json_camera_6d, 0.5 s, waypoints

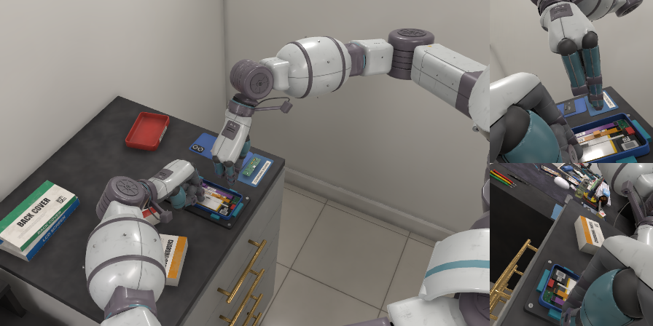R -32 34 1272, -1 68 74, -54 61 -57, 0, tips 21 50 154, 25 67 156, 8 56 79. L -115 80 1267, 40 44 80, -34 88 -32, 0, tips 29 -55 100, 27 -53 151, 9 -54 93. Base. Camera 1911, 0 -68 -73
{"right": {"position": [-0.032, 0.034, 1.272], "rotation": [0.840, 0.405, -0.361, -0.543, 0.614, -0.573], "gripper": 0.000, "thumb": [0.021, 0.050, 0.154], "index": [0.025, 0.067, 0.156], "middle": [0.008, 0.056, 0.079]}, "left": {"position": [-0.115, 0.080, 1.267], "rotation": [0.851, 0.149, -0.504, -0.342, 0.885, -0.316], "gripper": 0.000, "thumb": [0.029, -0.055, 0.100], "index": [0.027, -0.053, 0.151], "middle": [0.009, -0.054, 0.093]}, "base": [0.000, 0.000, 0.000]}

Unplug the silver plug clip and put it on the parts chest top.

{"right": {"position": [-0.068, -0.032, 1.335], "rotation": [0.822, 0.421, -0.382, -0.569, 0.593, -0.570], "gripper": 0.001, "thumb": [0.022, 0.061, 0.150], "index": [0.026, 0.056, 0.152], "middle": [0.008, 0.056, 0.079]}, "left": {"position": [-0.116, 0.098, 1.285], "rotation": [0.851, 0.143, -0.506, -0.343, 0.880, -0.329], "gripper": 0.000, "thumb": [0.029, -0.055, 0.100], "index": [0.027, -0.048, 0.149], "middle": [0.008, -0.054, 0.092]}, "base": [0.000, 0.000, 0.000]}
